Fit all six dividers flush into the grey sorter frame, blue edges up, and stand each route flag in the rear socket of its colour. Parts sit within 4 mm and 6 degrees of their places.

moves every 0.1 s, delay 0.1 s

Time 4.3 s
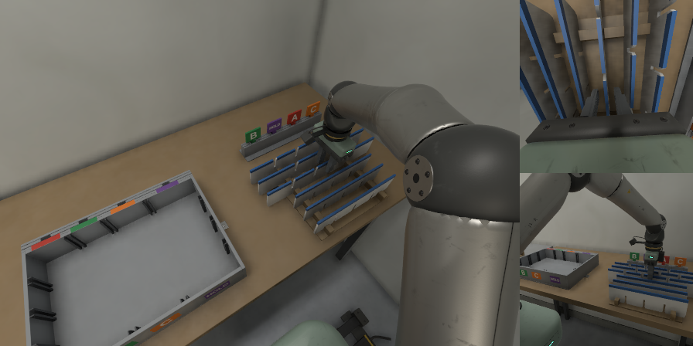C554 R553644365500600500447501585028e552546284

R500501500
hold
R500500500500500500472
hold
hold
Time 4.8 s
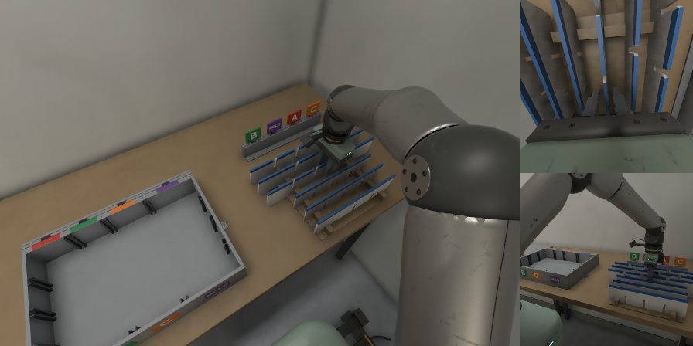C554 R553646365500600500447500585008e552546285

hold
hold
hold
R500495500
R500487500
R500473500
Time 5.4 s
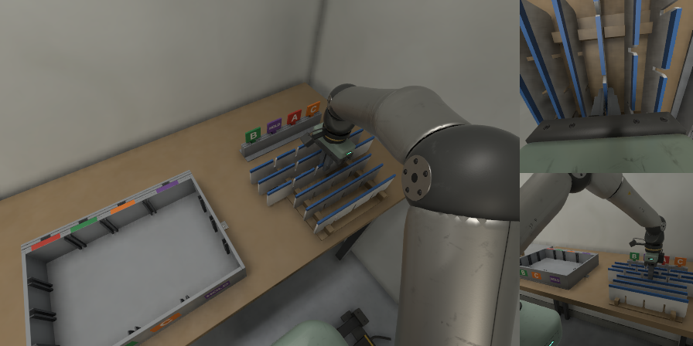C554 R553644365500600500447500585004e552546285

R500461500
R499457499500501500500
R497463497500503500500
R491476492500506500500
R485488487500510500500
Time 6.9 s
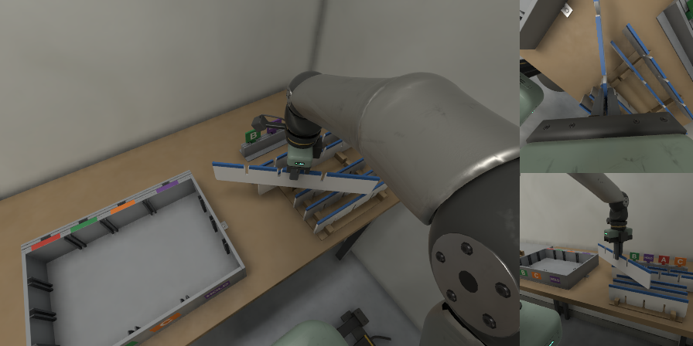C554 R525623341500600500515500599004e540528260

R483504485500512500500
R489505489500508500500
R494504494500504500500
hold
hold
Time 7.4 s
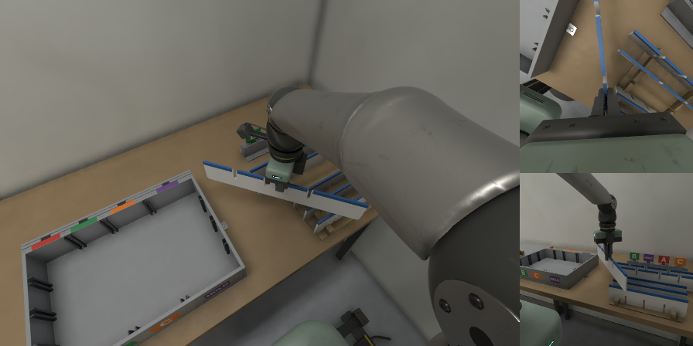C554 R518625334500600500531500595004e537526256

R500500500
hold
R500500500500501500500
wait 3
B501500505
B502500515
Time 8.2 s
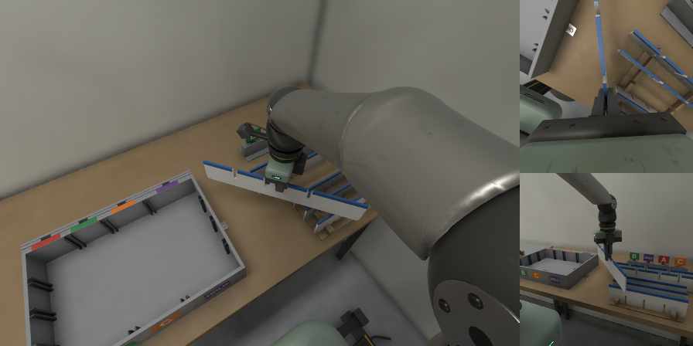C554 R518625334500600500532500595004e537526256

B503500526
B504500535
B505500544
B506499553
B507499561
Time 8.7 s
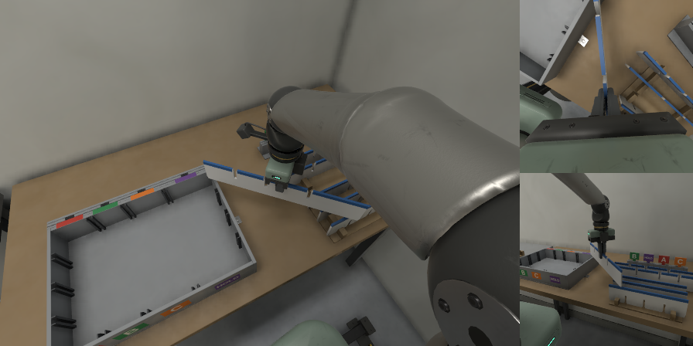C554 R518625334500600500532500595004e537526256

B508499567
B508498571
B509498575
B509497577
R500500500 B509496578
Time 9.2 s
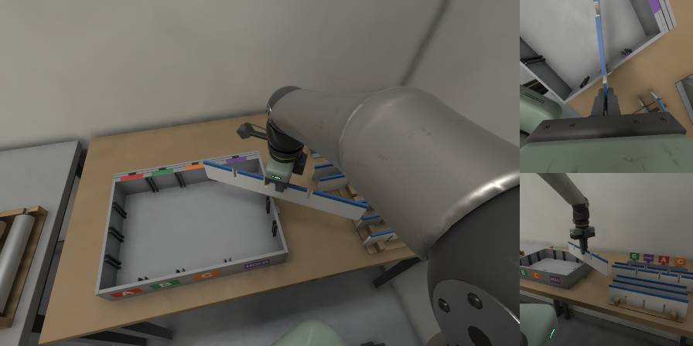C554 R518625334500600500532500595004e537526256

B509496577
B508496575
B507496571
B506495566
B505495561
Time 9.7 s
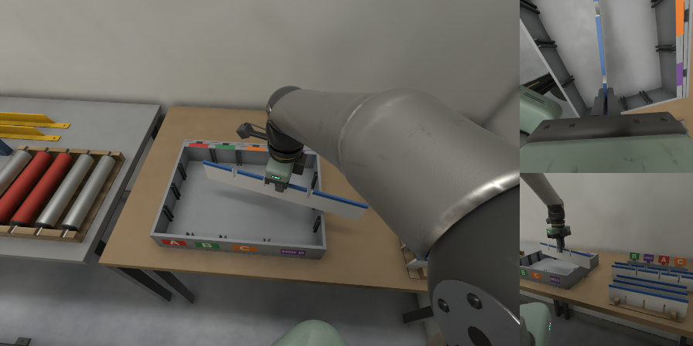C554 R518625334500600500532500595004e537526255

B505496553
B504497545
B503497536
B502498526
B501498515
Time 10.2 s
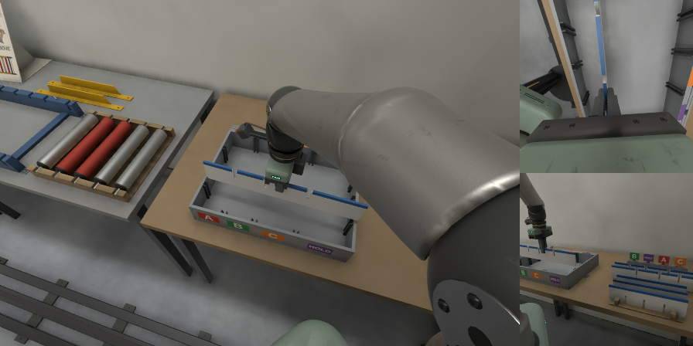C554 R518625334500600500532500595004e537526256

hold
hold
hold
hold
hold
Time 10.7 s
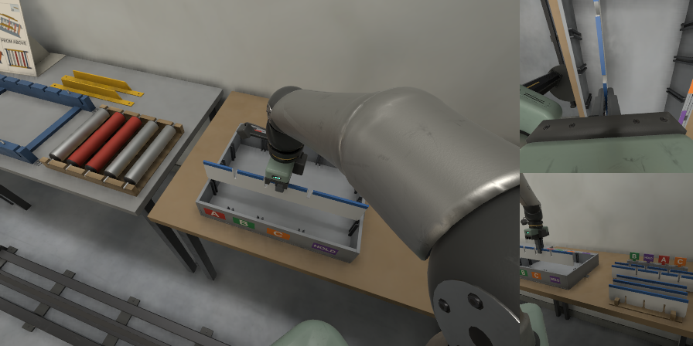C554 R518625334500600500532500595004e537526255

hold
R501500500
R503500501
R504500501
R504501501500501500500
R502504501
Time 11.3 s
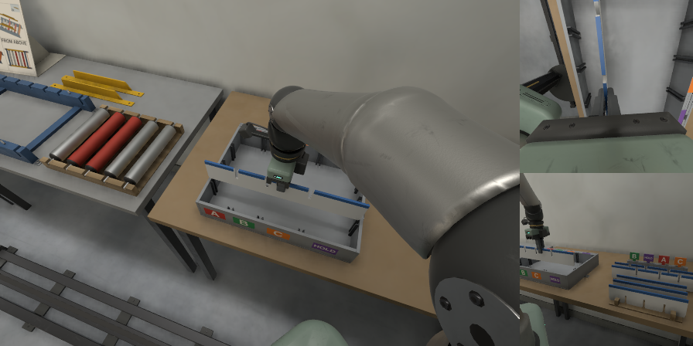C554 R519625335500600500532500595004e537526256

R501508500
R500512500
R500516500
R500520500
R500523500
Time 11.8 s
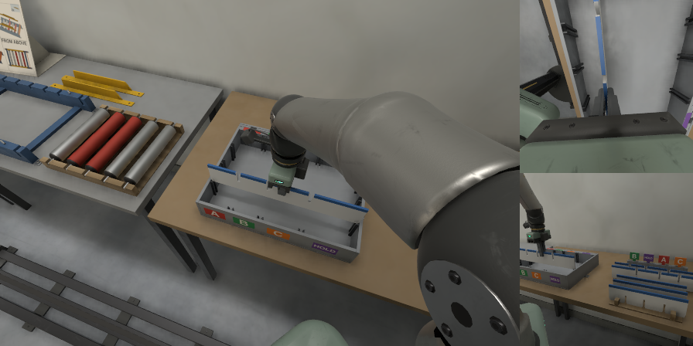C554 R519630335500600500533500594004e536527258

R500524500
R500524500
R500521500
R500517500
R500510500
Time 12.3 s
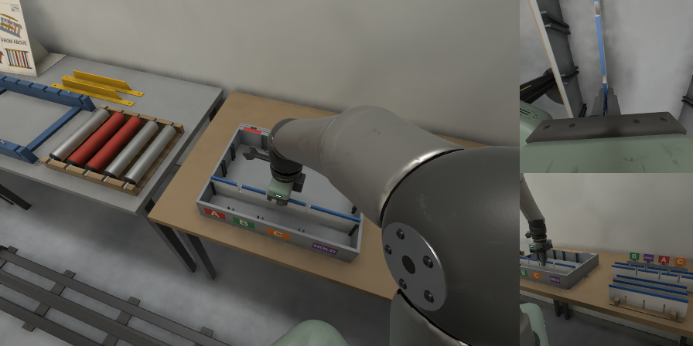C554 R519643335500600500533500595004e535530264

R500505500
hold
hold
R500502500500500500524
R500500500
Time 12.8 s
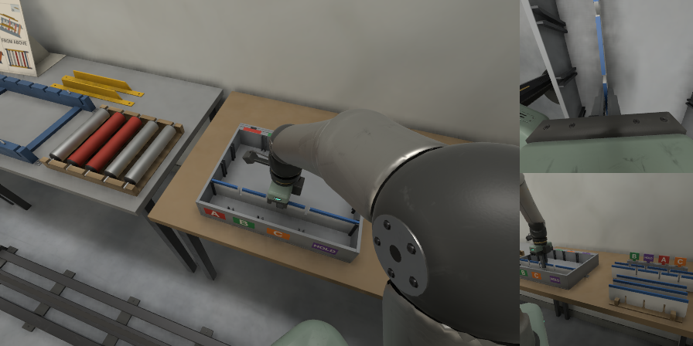C554 R519646335500600500533500595004e534531265

R500496500
R500487500
R502476500
R506469499
R517473497
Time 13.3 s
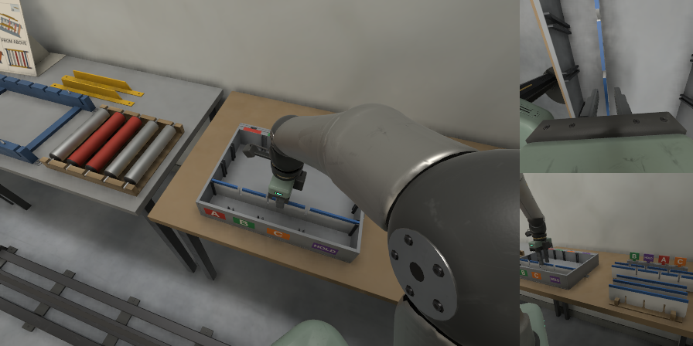C554 R520638335500600500533500595028e535529262

R528482496
R541492494
R549498492
R553500492
R554500492
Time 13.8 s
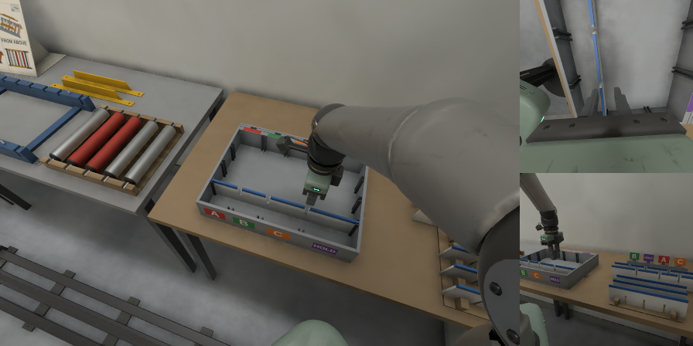C554 R540632332500600500533500595028e542525255

R555500492
R555500492
R555500492
R554500492
R554500492
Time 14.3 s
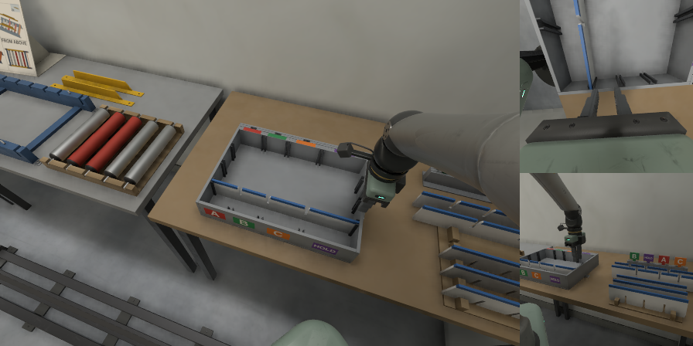C554 R571632327500600500533500595028e551524253

R555500492
R555500492
R554500491
R554500492
R555500492
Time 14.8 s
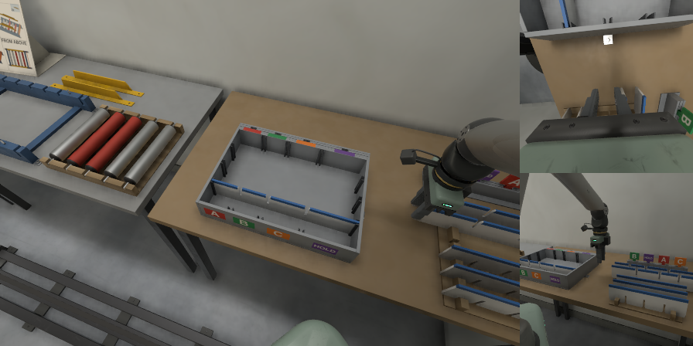C554 R601632322500600500533500595028e561526255

R555500492
R554500492
R554500492
R554501492
R553500492
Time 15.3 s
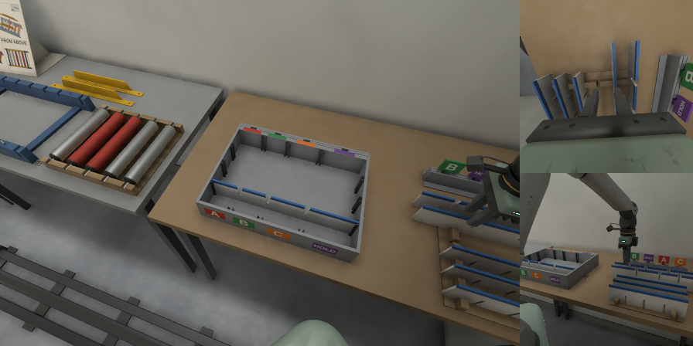C554 R631632318500600500533500595028e574531260

R551500492
R544500493
R535501495
R522500497
R512500498
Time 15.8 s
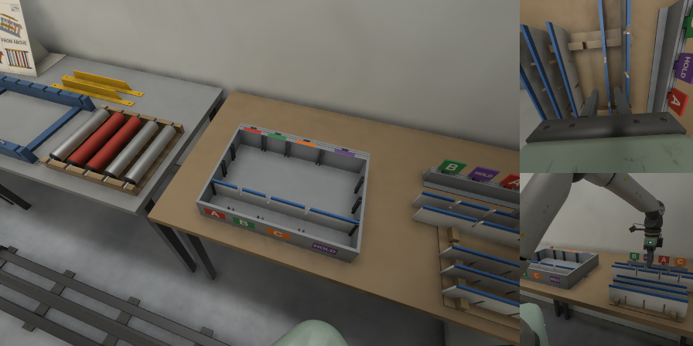C554 R655632314500600500533500595028e588539263

R504500499
hold
hold
R500505501500499500500
R500512501
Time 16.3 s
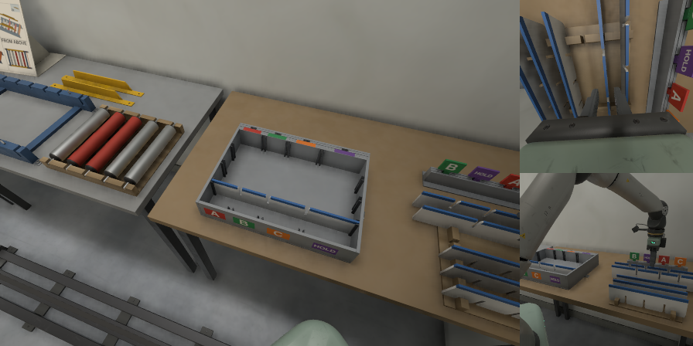C554 R657632314500600500532500595028e590540263

R501521500
R501527500
R500525500499500500500
R500518500
R500510500
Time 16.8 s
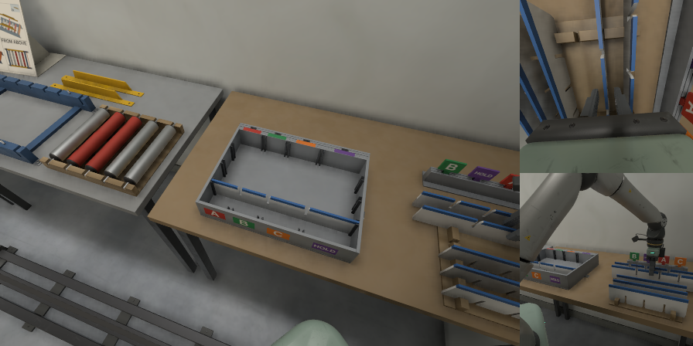C554 R657644314500600499532501595028e592544266

R500504500
R500501500
R500501500500500500472
hold
hold
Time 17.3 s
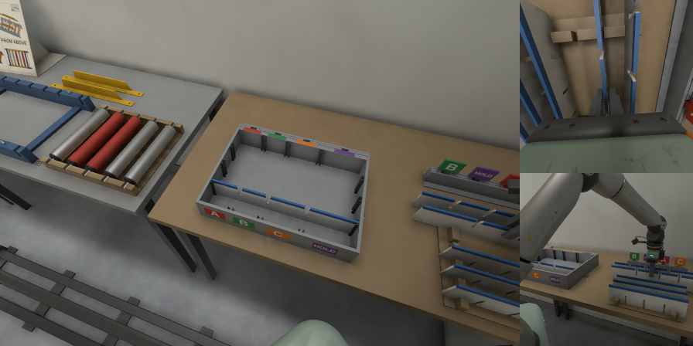C554 R657646314500600499532501595005e593545267

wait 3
R500495500
R500487500
R500472500
R500459500
R497453500500498500500
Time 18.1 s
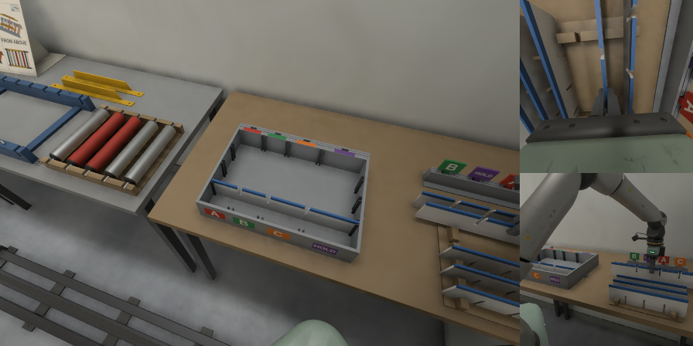C554 R657639314500600499532501595004e591543265

R493455502500496500500
R483465505500489500500
R473477508500481500500
R463489511500475500500
R456497512500470500500
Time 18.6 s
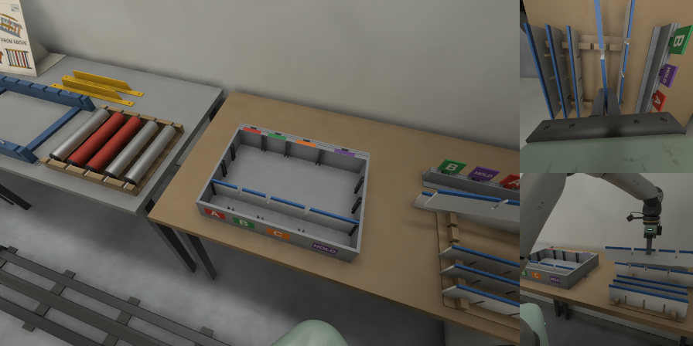C554 R650619316500600500515500599004e584535259

R453500513500468500500
R452499513500468500500
R452499514500468501500
R452500514499468501500
R453500513500468500500
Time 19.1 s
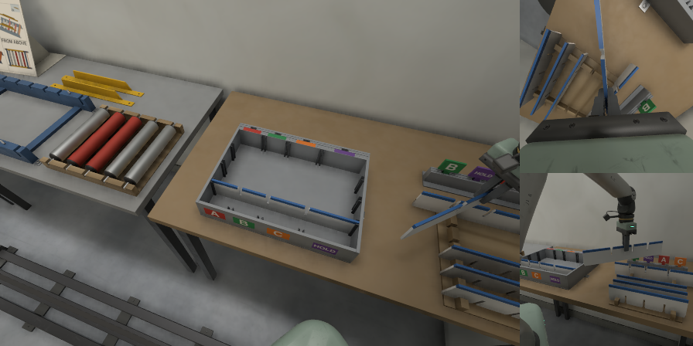C554 R624618323501600500456500590004e574528255

R452499513500468500500
R452500513500468500500
R452501514500468501500
R452500514500468501500
R453499514500468500500
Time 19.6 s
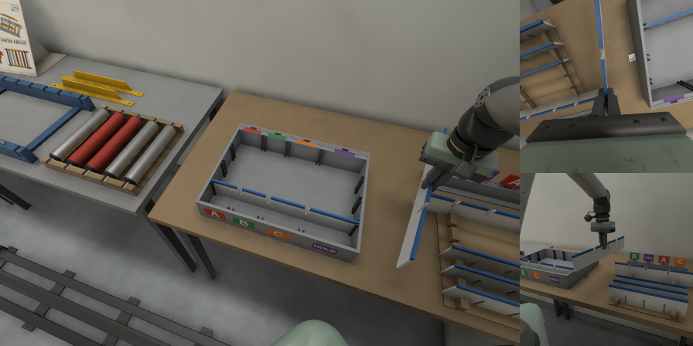C554 R598618331500600500412500547004e567526253

R453499513500468500500
R452499513500468500500
R452500514500468500500
R452500514500468501500
R452500513500468501500
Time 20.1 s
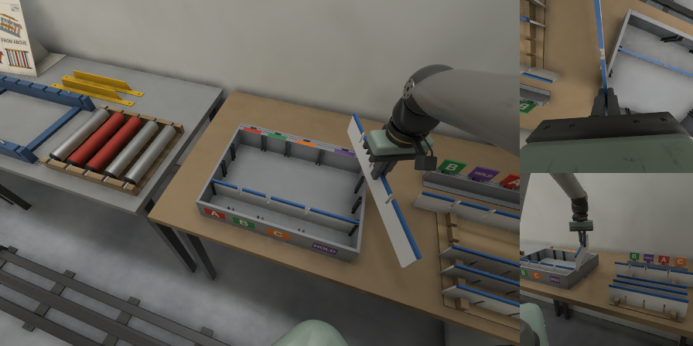C554 R571618338500600500401500486004e562526255

R452500513500468500500
R452500513500468500500
R453501513500468501500
R454506513500469501500e490509518
R455511513500470500500
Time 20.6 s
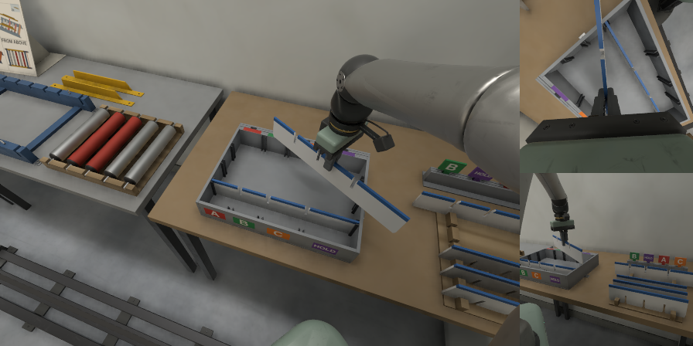C554 R545618346499600500428499431004e559529262

R461514511501474500500
R470516508501480500500
R480513505500487500500
R489508503500493500500
R496503502500497501500
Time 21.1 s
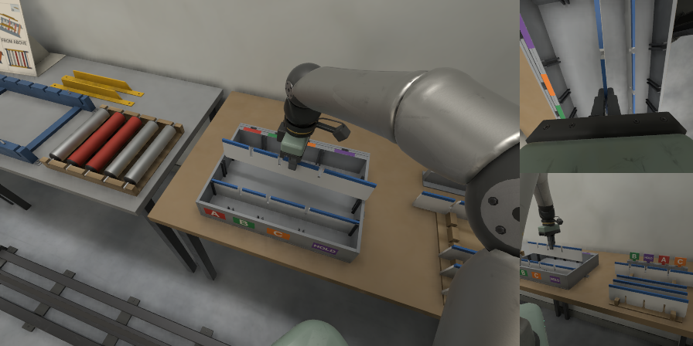C554 R526625351500600499464499407004e554534271

hold
R501500500500500500500
hold
R500500500
hold
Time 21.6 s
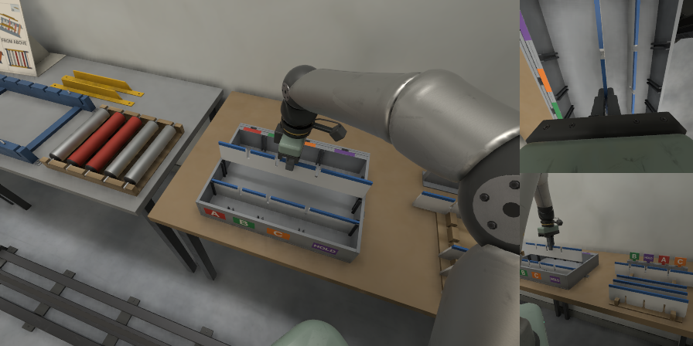C554 R525626351499600500467499406004e554535272

hold
R500500500
R499501500500499499500
R499504500
R500507501
R501511500
R500515500
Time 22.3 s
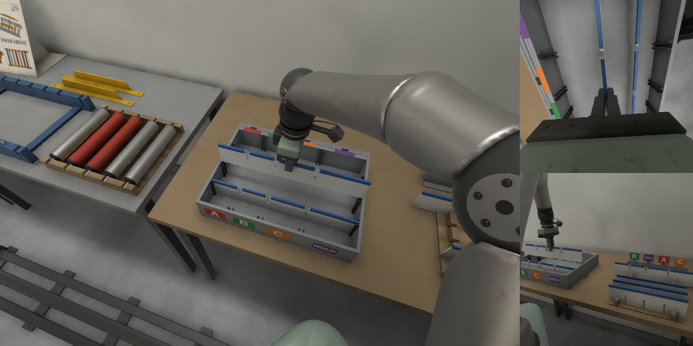C554 R525628352500600500468500405004e554536273

R500519500
R500522500
R500523500
R500522500
R500520500
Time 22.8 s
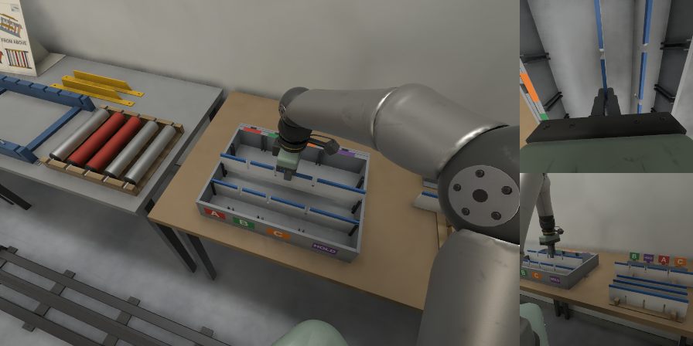C554 R525639352500600500468500405004e554539277

R500516500
R500510500
R500505500
hold
R500502500500500500500
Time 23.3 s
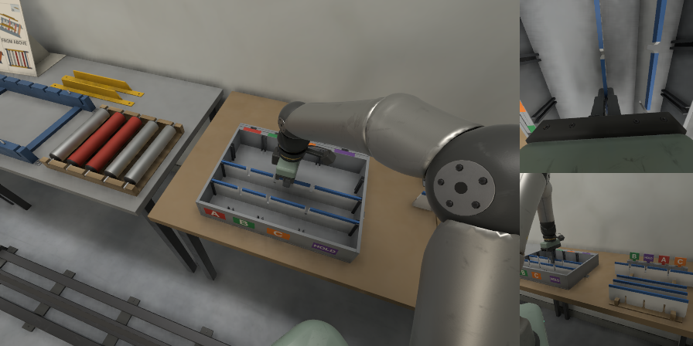C554 R525646352500600500468500405004e554541280

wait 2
R500502500500500500524
R500500500
R500496499
R500488499
R502476499
R506469499
R517472497
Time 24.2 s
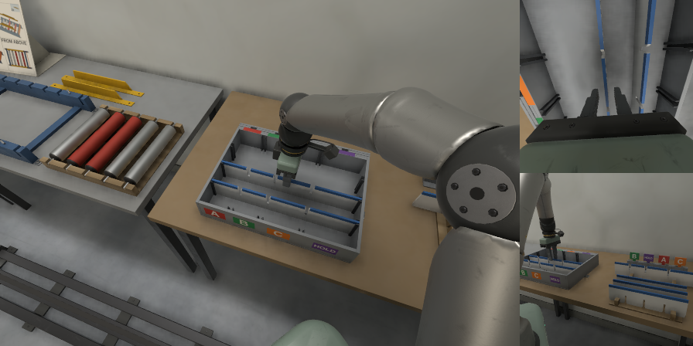C554 R525639351500600500468500405028e554539277

R529482495
R541492492
R549497490
R553500489
R554500490
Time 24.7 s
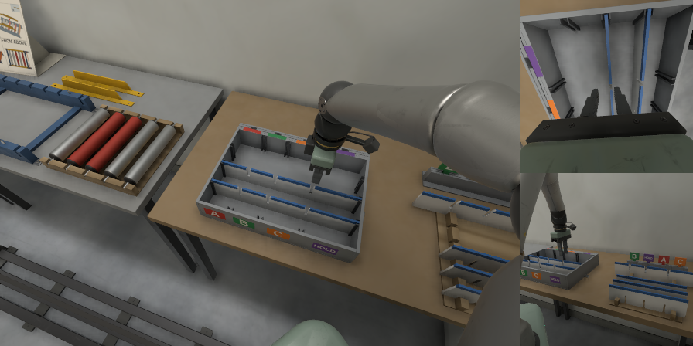C554 R546632347500600500468500405028e561533269

R554500490
R554500489
R554500489
R553500489
R554500489
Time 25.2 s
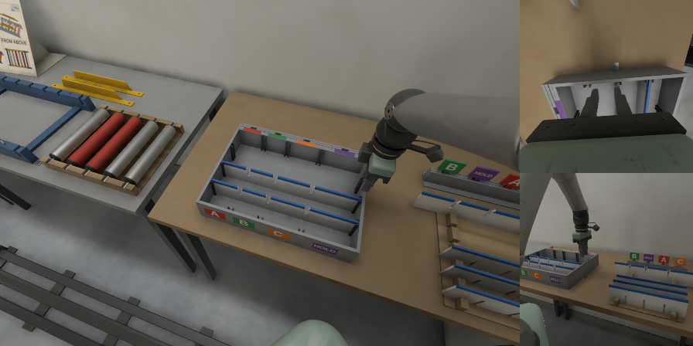C554 R576632341500600500468500405028e572531262

R554500490
R554501490
R554500489
R554500489
R554500490
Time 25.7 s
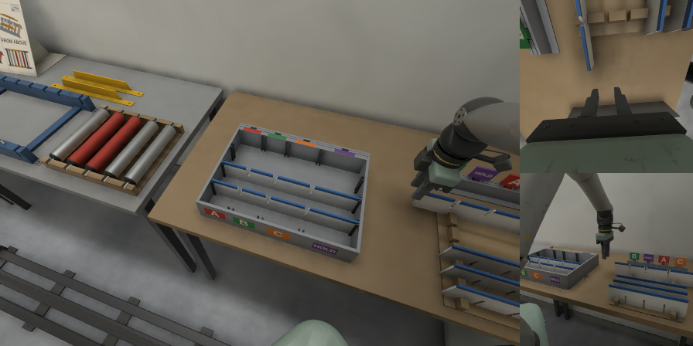C554 R606632335500600500468500405028e582533258

R554500490
R554500489
R554501489
R554500489
R553500490
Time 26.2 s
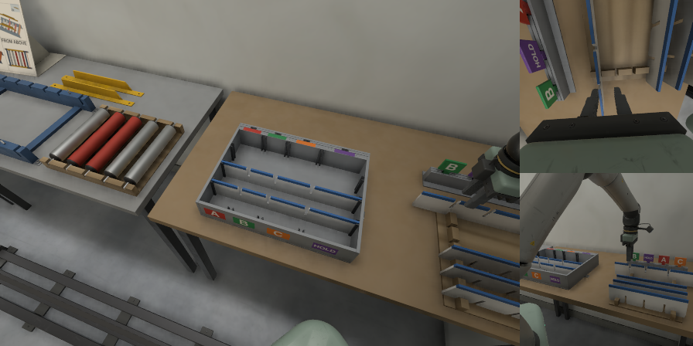C554 R636632329500600500468500405028e594539256

R550500490
R543500491
R534500493501500499500
R522501496
R511500498
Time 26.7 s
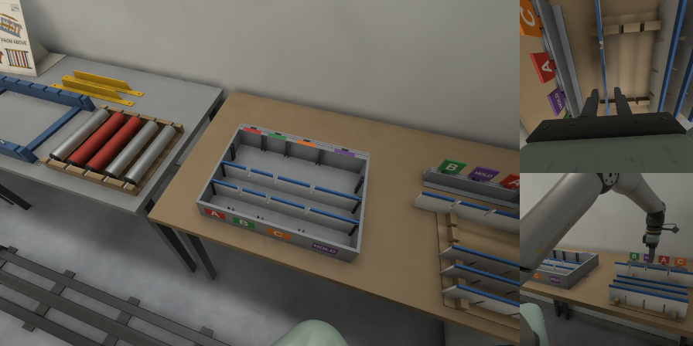C554 R659632325500600500468500405028e606547256

R504500500
R501500500
hold
hold
R500505500
R500512500
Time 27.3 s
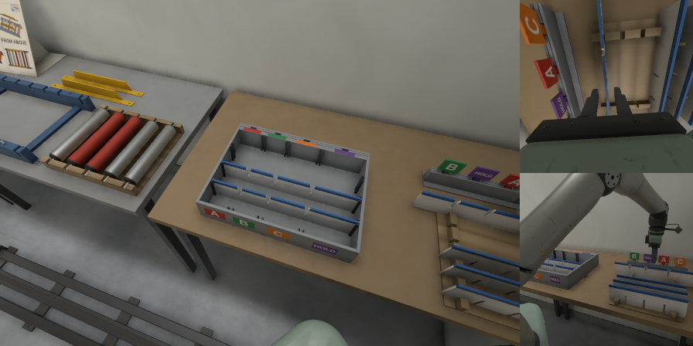C554 R661632324500600500468501405028e607548256

R500521501499501501500
R500527501
R500525500
R500518500
R500510500
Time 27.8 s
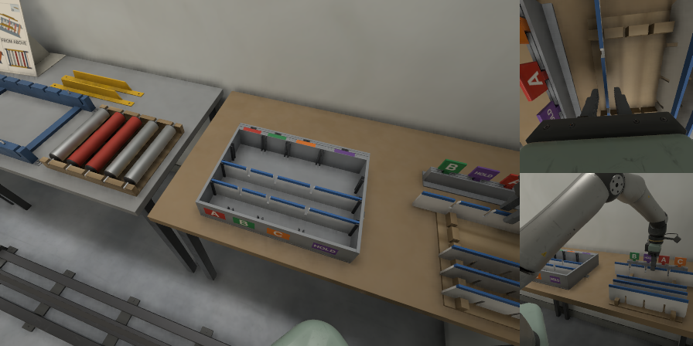C554 R661643325499600500467499406028e610552258

R500505500
hold
hold
R500500500500500500472
hold
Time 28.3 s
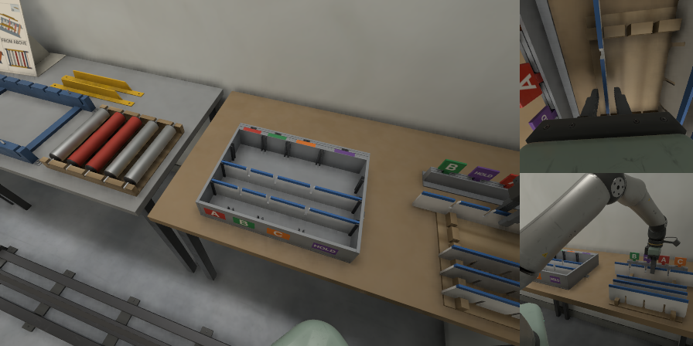C554 R661646325499600500467499406028e610553258

hold
hold
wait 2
R500494500
R500487500
R500473500
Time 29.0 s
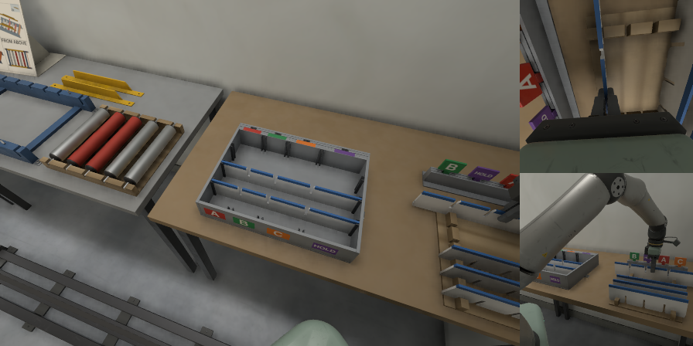C554 R661645325499600500467499406004e610553258

R500461500
R497457501
R493462503
R483476506
R472488509
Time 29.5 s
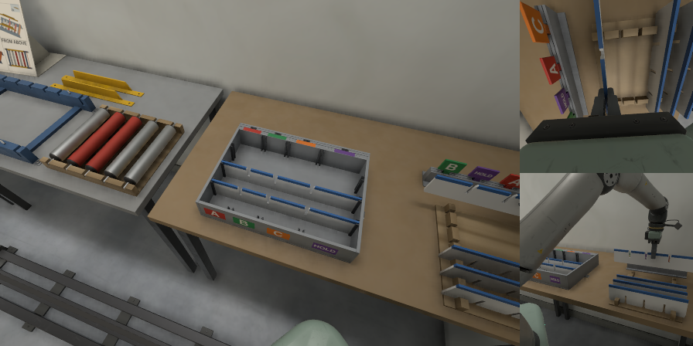C554 R659626325500600500467500406004e606547256

R460495513
R452499516
R448500518
R447500518
R448499517
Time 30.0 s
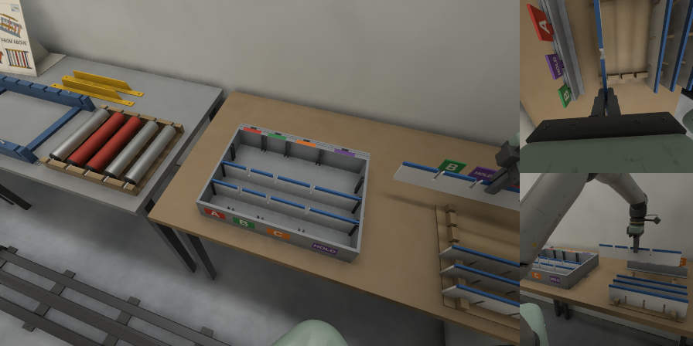C554 R637623333500600500467500406004e595539257

R448500517
R448500517
R448500517
R448499517
R447499518
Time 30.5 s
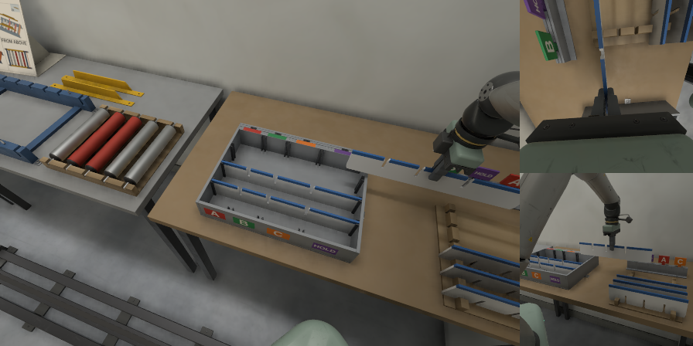C554 R608623342500600500467500406004e584535260

R448500517
R448500517501499500500
R448500517
R448500517
R448500518
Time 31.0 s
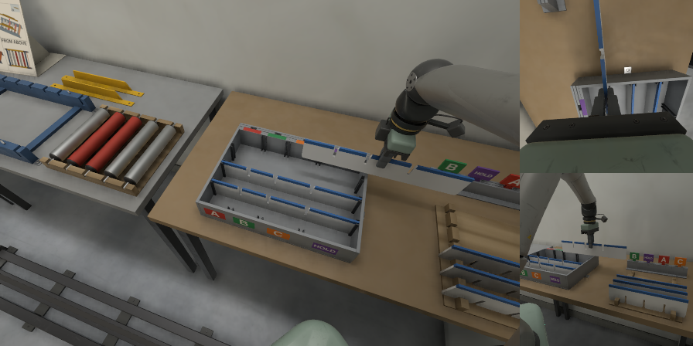C554 R579623352500600500468500405004e574535266

R448500518
R448499517
R448500517
R450501517
R453503515
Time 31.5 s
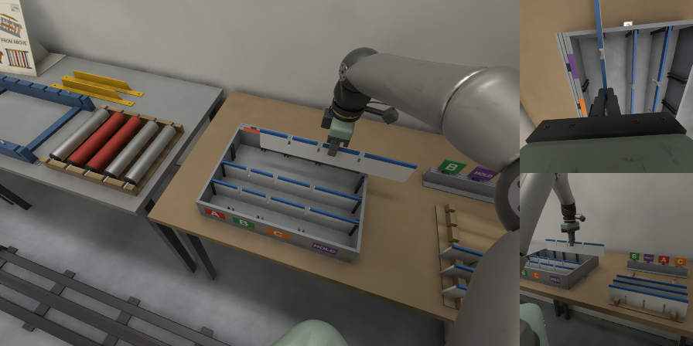C554 R550623362500600500468500405004e564539276

R461506513
R471508510
R483507506
R492503502
hold
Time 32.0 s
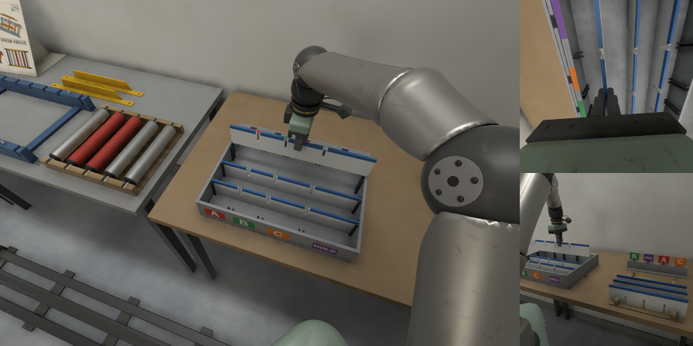C554 R531626368500600500468500405004e556545283

R500501500
R500500500
hold
hold
R500500501
R500501501
